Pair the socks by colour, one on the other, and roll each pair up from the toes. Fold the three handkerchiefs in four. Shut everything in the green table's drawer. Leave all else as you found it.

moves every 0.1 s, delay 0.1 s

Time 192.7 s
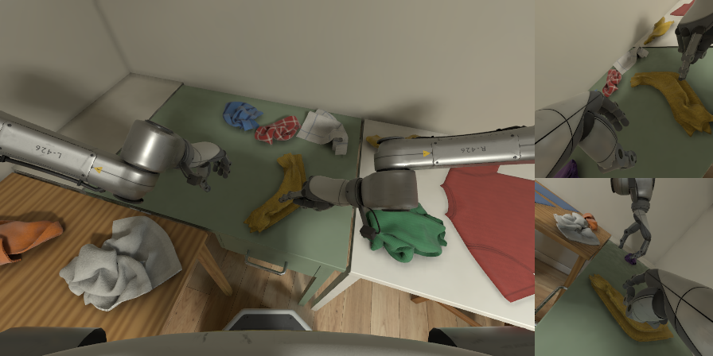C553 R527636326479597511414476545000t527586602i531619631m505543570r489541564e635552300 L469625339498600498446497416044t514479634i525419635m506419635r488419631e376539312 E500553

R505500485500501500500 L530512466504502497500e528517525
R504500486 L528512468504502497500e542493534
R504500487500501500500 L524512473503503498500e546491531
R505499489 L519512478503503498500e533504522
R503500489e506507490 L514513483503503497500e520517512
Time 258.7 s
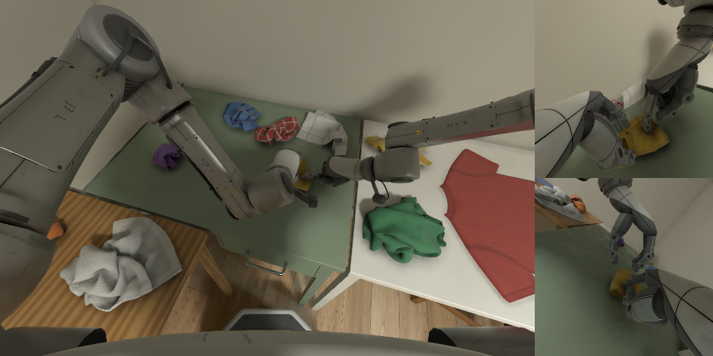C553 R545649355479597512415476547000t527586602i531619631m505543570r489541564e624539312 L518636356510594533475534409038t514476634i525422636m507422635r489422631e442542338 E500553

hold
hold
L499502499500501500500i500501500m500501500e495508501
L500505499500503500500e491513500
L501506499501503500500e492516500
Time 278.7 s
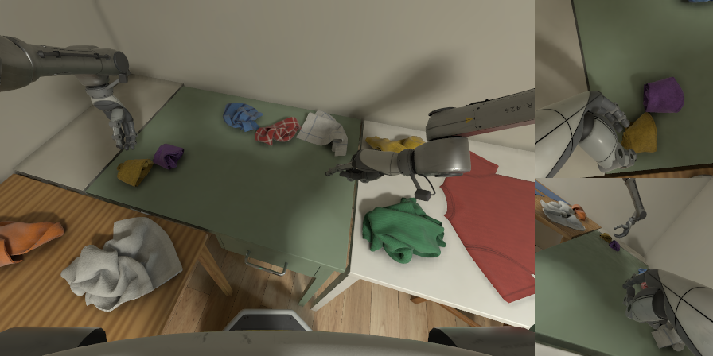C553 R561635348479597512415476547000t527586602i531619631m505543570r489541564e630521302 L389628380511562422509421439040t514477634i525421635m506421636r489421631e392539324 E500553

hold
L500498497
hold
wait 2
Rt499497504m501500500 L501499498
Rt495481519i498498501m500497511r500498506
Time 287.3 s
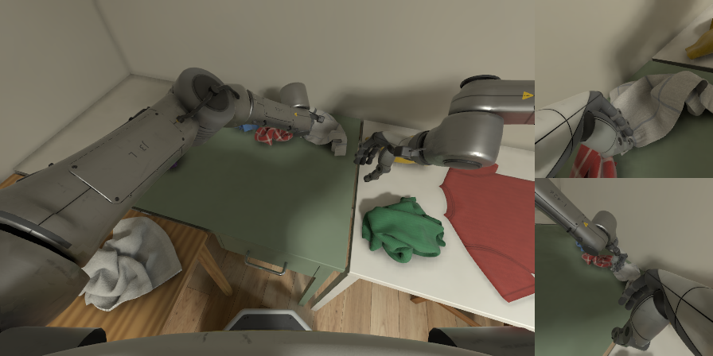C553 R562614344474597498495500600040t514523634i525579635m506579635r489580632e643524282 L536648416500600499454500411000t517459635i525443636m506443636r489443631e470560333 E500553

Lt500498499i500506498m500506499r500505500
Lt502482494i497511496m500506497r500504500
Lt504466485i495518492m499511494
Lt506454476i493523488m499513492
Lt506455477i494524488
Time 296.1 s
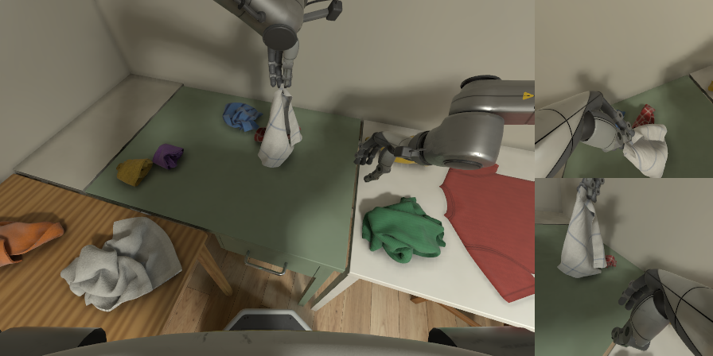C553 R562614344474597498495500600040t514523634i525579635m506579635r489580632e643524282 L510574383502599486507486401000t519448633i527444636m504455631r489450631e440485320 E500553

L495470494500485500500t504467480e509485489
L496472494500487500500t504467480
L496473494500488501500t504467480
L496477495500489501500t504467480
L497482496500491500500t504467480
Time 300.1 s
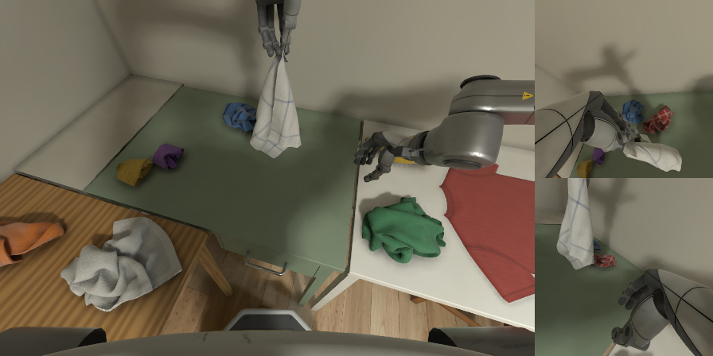C553 R562614344474597498495500600040t514523634i525579635m506579635r489580632e643524282 L508556380506599487538486409000t519448633i527444636m505456631r489450631e443477313 E500553

Lt504467480
Lt504467480
Lt504467480
Lt504467480
Lt504467480
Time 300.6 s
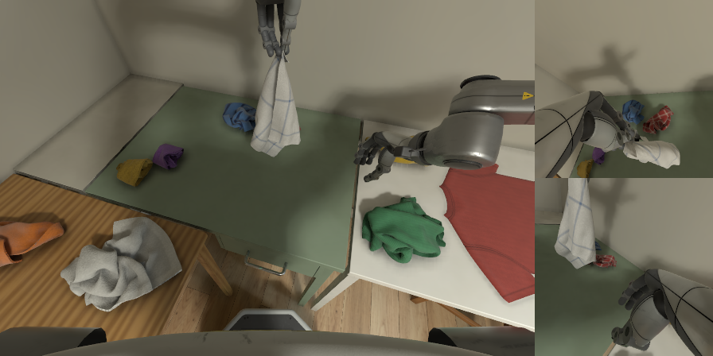C553 R562614344474597498495500600040t514523634i525579635m506579635r489580632e643524282 L508556380506599487538486409000t519448633i527444636m505456631r489450631e443477313 E500553

Lt504467480
Lt504467480
Lt504467480
Lt504467480
Lt504467480
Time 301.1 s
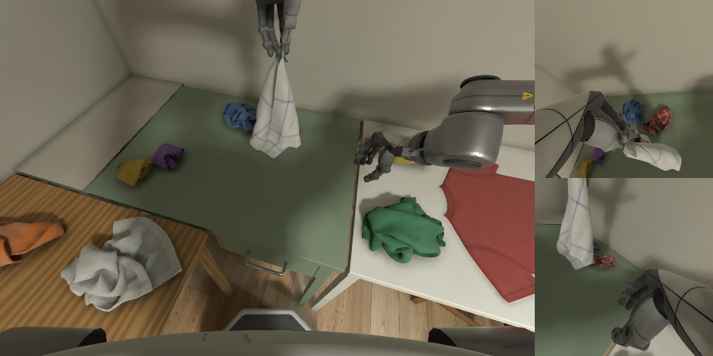C553 R562614344474597498495500600040t514523634i525579635m506579635r489580632e643524282 L508556380506599487538486409000t519448633i527444636m505456631r489450631e443477313 E500553

Lt504467480
Lt504467480
Lt504467480
Lt504467480
L498500501t504467480
R503498498 L488500515500499500500t504467480
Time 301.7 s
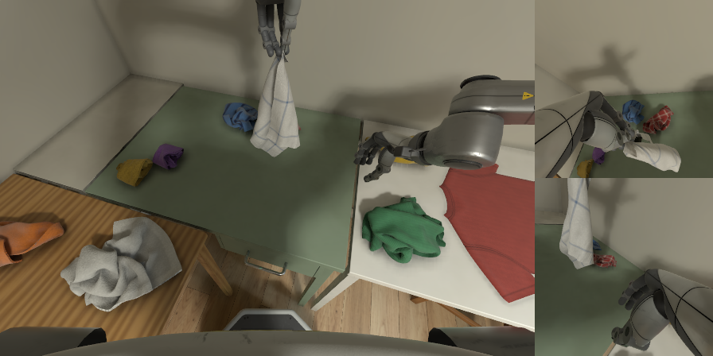C553 R562614344474597498495500600040t514523634i525579635m506579635r489580632e643524282 L508556380506599487538486409000t519448633i527444636m505456631r489450631e443477313 E500553

R508496497500501499500 L476501532501497500500t504467480
R512494496500501498500 L471502538501496500500t504467481e496516513
R514494495500501498500 L472504535501496500500t504467481e499515512
R517493494500501498500 L477504528502496501500t504467480
R519492494500501497500 L481505522502496501500t504468480
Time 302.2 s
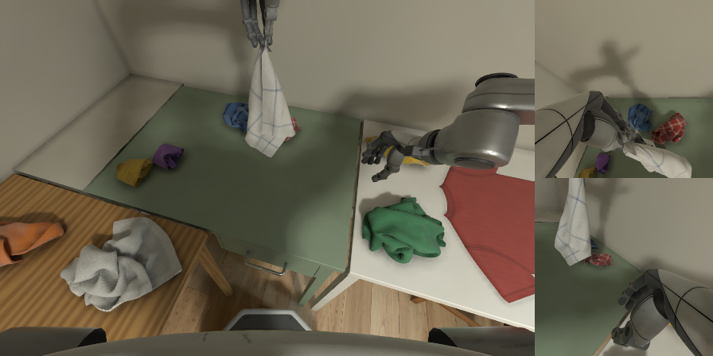C553 R568612342476597499496500600040t514523634i525579635m506579635r489580632e646521274 L497558397506599488543487411000t519448633i527444636m505456631r489450631e441484318 E500553

R519492493500501497500 L485507517502496501500t504468480
R520492494500502497500 L488508513501497500500t504468481
R521491494500502497500 L491508508501497500500t504468481
R521491494500501497500 L494509504502496500500t504468481
R522491493500501497500 L499511497502497501500t504468481
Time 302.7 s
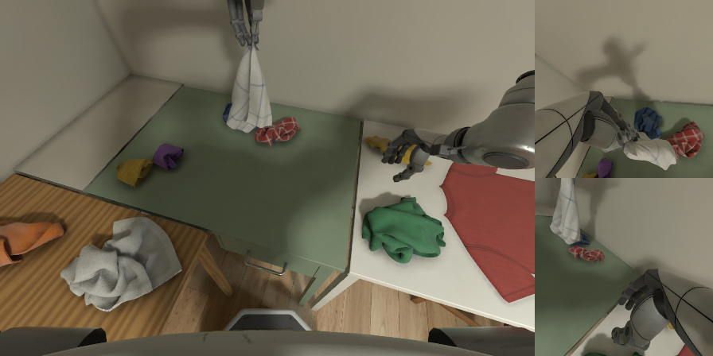C553 R580608340482598499499500600040t514523634i525579635m506579635r489580632e649519262 L491562405506599490549489414000t519448633i527444636m505456631r489450631e441488321 E500553

R522491493500502497500 L504512490502498501500t504468481
R521491493500502497500 L508514482502498501500t504468481
R520492493500501497500 L510517476t504468481e509496497
R520492494500501497500 L512519473501499501500t504468481e511496497
R519492495500501497500 L512520473501498501500t504468481
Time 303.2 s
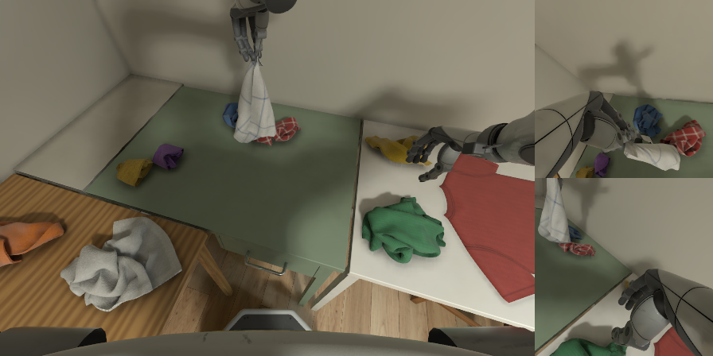C553 R592604337487599500501500600040t514523634i525579635m506579635r489580632e650518250 L494571398504600493553492415000t519448633i527444636m505456631r489450631e444486320 E500553

R517493495500501498500 L512521474501499501500t504468481
R515494495500501498500 L511522476501500501500t504468481
R513494495500501498500 L510522476501500500500t504468481
R511494496500501498500 L510523476501500500500t504468481
R507496497 L511523476502500501500t504468481e517504502
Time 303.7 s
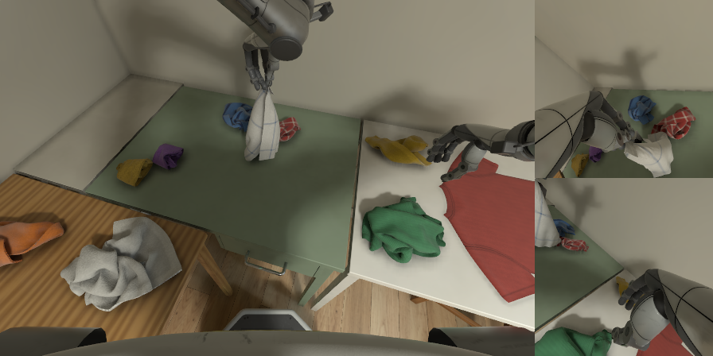C553 R601601335490600500503500600040t514523634i525579635m506579635r489580632e650517242 L501583385503600496554495416000t519448633i527444636m505456631r489450631e448487320 E500553

L512524476t504468481e520505502
L512525475501500501500t504468481
L511526475501500501500t504468481
L510524476502500501500t504468481
L510524476t504468481
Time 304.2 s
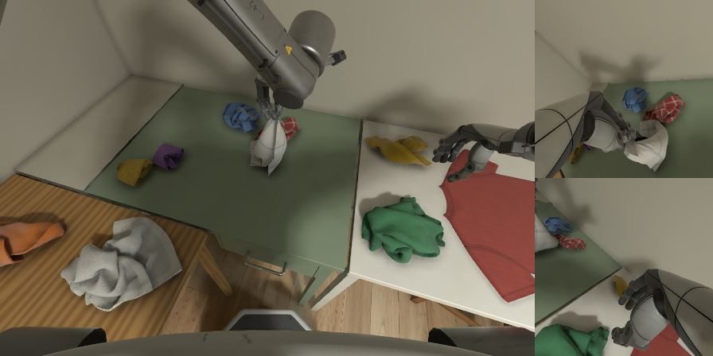C553 R602600335491600500503500600040t514523634i525579635m506579635r489580632e650517242 L508597373501600499554499416000t519448633i527444636m505456631r489450631e458490321 E500553

L511523476502500501500t504468481
L511523476502501501500t504468481e524512501
L511523476502501501500t504468481
L511523476502501501500t504468481
L511524476502501502500t504468481e515524508
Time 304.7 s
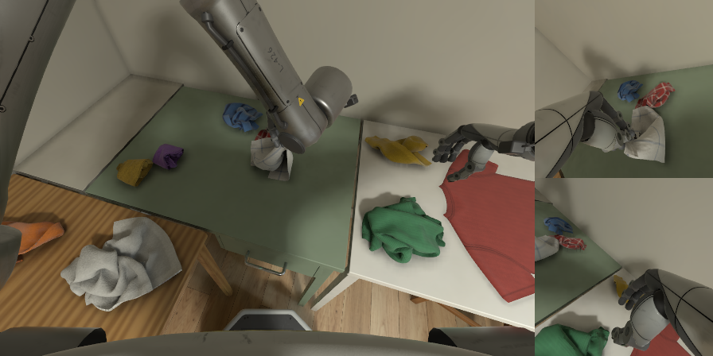C553 R602600335491600500503500600040t514523634i525579635m506579635r489580632e650517242 L514609360499600503553503415000t519448633i527444636m505456631r489450631e469496322 E500553

L511524477502501502500t504468481e507534514
L510523477502501501500t504468481e502539517
L510522477503501501500t504468481e502541516
L510522478503501501500t504468481e502544515
L510521478502501501500t504468481e501546513
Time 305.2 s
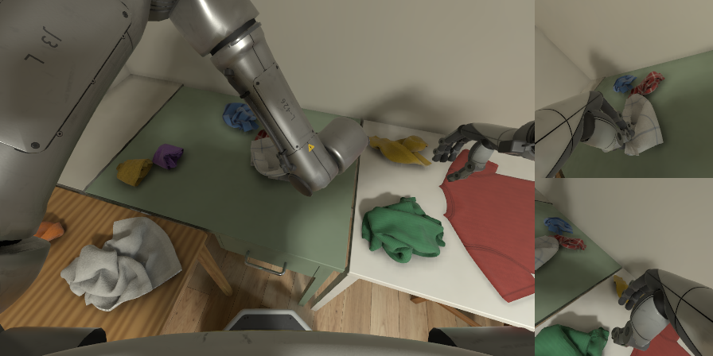C553 R602600335491600500503500600040t514523634i525579635m506579635r489580632e650517242 L520622349496600508551509415000t519448633i527444636m505456631r489450631e471515330 E500553

R499499499 L510520479502501501500t504468481e502546510
L510520479503502501500t504468481e504545507
L509519479504502501500t504468481e510536502
L509518479503502501500t504468481
L509518480503502502500t504468481
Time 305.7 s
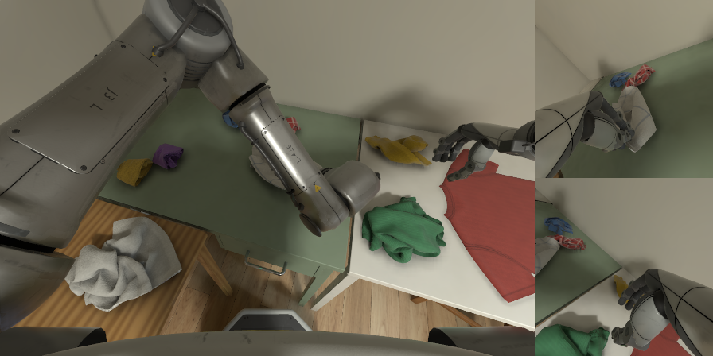C553 R602600335491600500503500600040t514523634i525579635m506579635r489580632e650517242 L525632338493599513549514414000t519448633i527444636m505456631r489450631e476535332 E500553

L509517481503502502500t504468481
L508517481503501502500t504468481e518525494
L507515482503501501500t504468481e511529495
L504510488502501501500t504468481e506522497
Lt504468481e501511499
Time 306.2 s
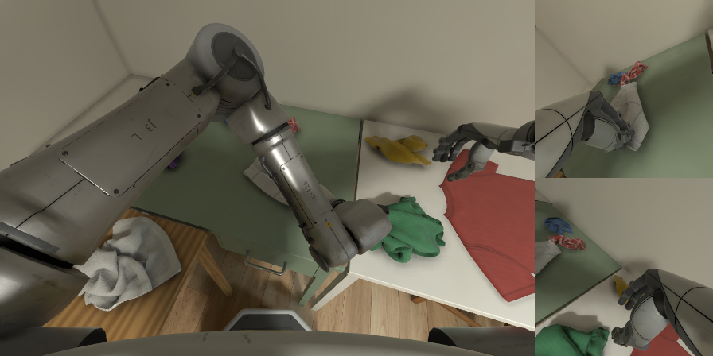C553 R602601335491600500503500600040t514523634i525579635m506579635r489580632e650517242 L530642329491598518546520413000t519448633i527444636m505456631r489450631e483547329 E500553

Lt504468481
Lt504468481
Lt504468481
Lt504468481
L500499499t504468481
L500499500t504468481
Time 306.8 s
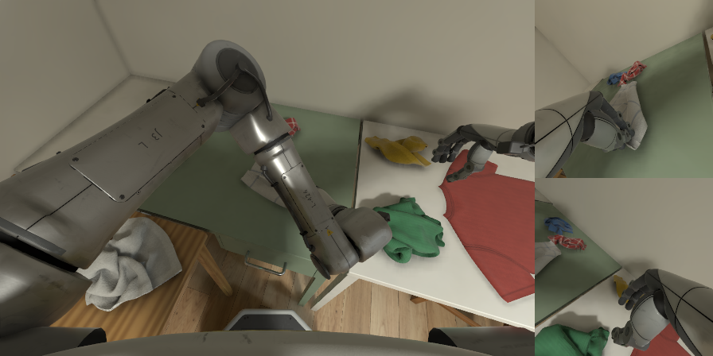C553 R602601335491600500503500600040t514523634i525579635m506579635r489580632e650517242 L530643329490598518546521413000t519448633i527444636m505456631r489450631e483548329 E500553

Lt504468481
Lt504468481
Lt504468481
Lt504468481
Lt503471483i492523489m501500499r500497501
L500500498t500489493i496509495m501490502r500492501e497507501
L500501498t497514501i498493499m500478505r500482500e497510501
